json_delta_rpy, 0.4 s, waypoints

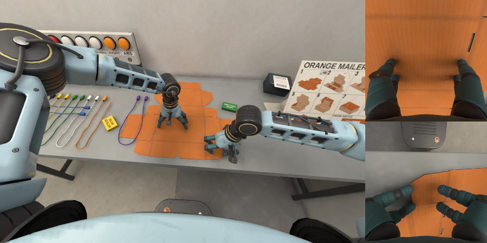R 353 -126 5, 1 21 -98, 0 98 21, 37, tips 19 -27 112, 19 26 111, -19 26 111, -19 -27 112. L 476 72 14, 0 0 -100, 0 100 0, 112, tips 19 67 131, 19 -66 131, -19 -66 131, -19 67 131. Base. Head 4 53. Camera 124 2 501, 60 4 -80, 6 -100 0

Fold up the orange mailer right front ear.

{"right": {"position": {"x": 1.2, "y": 10.2, "z": 26.1}, "rotation": {"roll": 0.1, "pitch": 0.0, "yaw": 0.0}, "grip": 0.27, "thumb": {"thumb_x": 0.0, "thumb_y": 3.8, "thumb_z": -1.3}, "index": {"index_x": 0.0, "index_y": -5.0, "index_z": -2.0}, "middle": {"middle_x": 0.0, "middle_y": -5.0, "middle_z": -2.0}, "ring": {"ring_x": 0.0, "ring_y": 5.3, "ring_z": -1.8}}, "left": {"position": {"x": 0.3, "y": 1.2, "z": -8.1}, "rotation": {"roll": 0.2, "pitch": 0.3, "yaw": -0.1}, "grip": 0.91, "thumb": {"thumb_x": 0.0, "thumb_y": -4.5, "thumb_z": 1.5}, "index": {"index_x": 0.0, "index_y": -0.4, "index_z": -0.1}, "middle": {"middle_x": 0.0, "middle_y": 0.6, "middle_z": 0.4}, "ring": {"ring_x": 0.0, "ring_y": -6.2, "ring_z": 2.1}}, "base": {"forward": -0.1, "left": 0.4, "turn_left": 0.0}, "head": {"pan": 0.1, "tilt": 0.0}}
